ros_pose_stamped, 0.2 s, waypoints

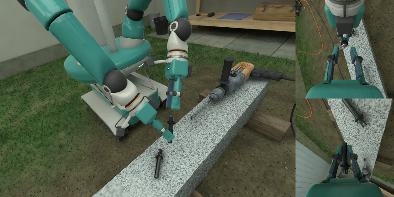R 648 -183 377, 58 25 -78, -81 28 -51, 13. L 621 -122 452, 30 -55 -78, -79 31 -53, 34. Camera 865 -382 762, -65 45 -61, 65 74 -15
right_pose: {position: {x: 0.6478, y: -0.1832, z: 0.3770}, orientation: {x: -0.592, y: 0.733, z: -0.087, w: 0.323}}
right_gripper: {position: 0.0135}
left_pose: {position: {x: 0.6214, y: -0.1220, z: 0.4521}, orientation: {x: 0.484, y: -0.810, z: 0.331, w: 0.010}}
left_gripper: {position: 0.0335}

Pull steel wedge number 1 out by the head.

right_pose: {position: {x: 0.6472, y: -0.1829, z: 0.3771}, orientation: {x: -0.591, y: 0.733, z: -0.087, w: 0.324}}
right_gripper: {position: 0.0000}
left_pose: {position: {x: 0.6211, y: -0.1224, z: 0.4525}, orientation: {x: 0.485, y: -0.810, z: 0.331, w: 0.011}}
